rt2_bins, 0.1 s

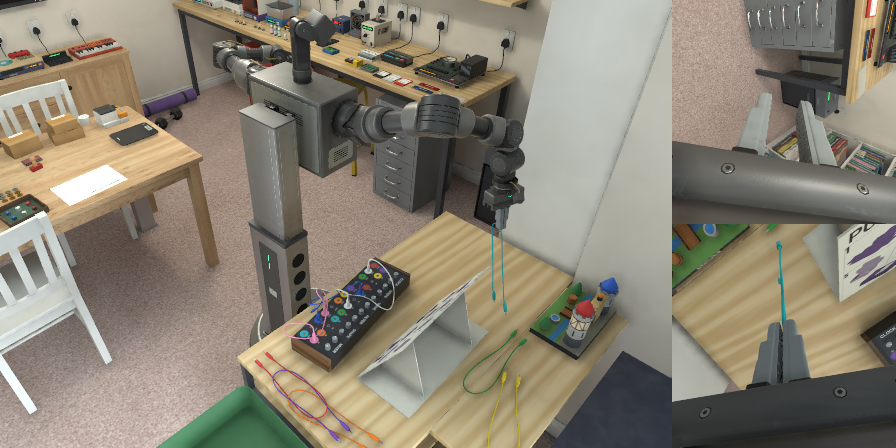R 162 -730 1145, -5 -14 -99, -93 37 -1, 2. L 573 499 1087, 71 0 -70, 66 -34 67, 25. Base. Camera -1047 -1239 2115, 56 56 -62, 70 -72 -2

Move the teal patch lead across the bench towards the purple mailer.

0 125 135 127 136 128 138 254 128 128 128 128 128 128 198 128 128 128
